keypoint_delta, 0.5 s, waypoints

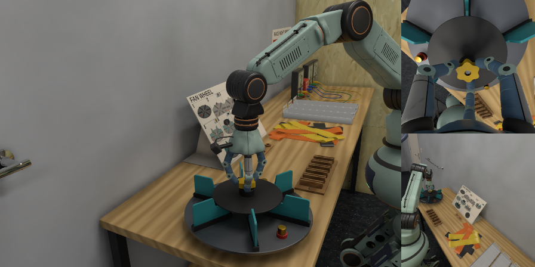R 95 406 743, -1 100 0, 2 0 100, 40, tips 0 -28 146, 25 10 145, -21 19 146. Base. Camera 529, -2 34 94, 100 6 0

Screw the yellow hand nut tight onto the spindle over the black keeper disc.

R502497501499501492501501510t500494500i505503500m495502500 B500499500
